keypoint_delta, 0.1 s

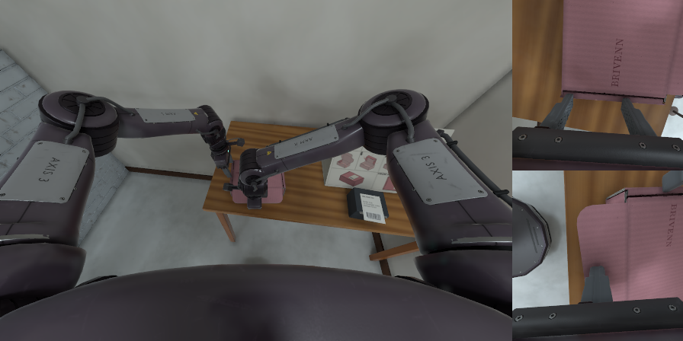R -5 622 302, 0 97 26, -1 -26 97, 0. L -118 624 451, 16 99 0, 0 0 -100, 70. Base. Head 0 55. Camera 712, 0 82 57, 100 0 0

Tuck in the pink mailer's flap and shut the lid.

R499502502500501495500499504 L500511499500501502498501502 B500500500 E499500
